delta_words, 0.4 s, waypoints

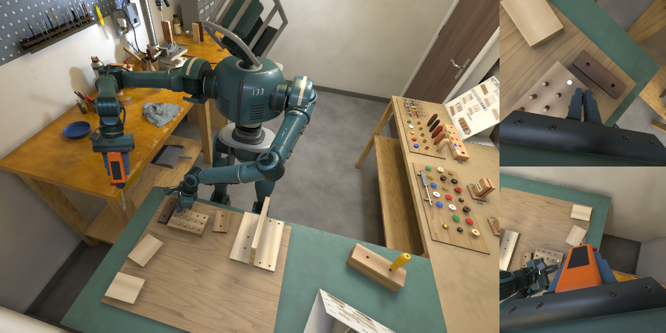R -403 634 535, 1 89 -46, -98 -8 -18, 42. L -258 915 574, -41 91 -12, -26 1 96, 6. Base. Camera 978, 4 74 67, 100 -5 0

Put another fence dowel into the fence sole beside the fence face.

R up 1 close 10 L right 16 up 115 near 6 tipnear 1 cw 3 tipright 2 close 6 B500500500
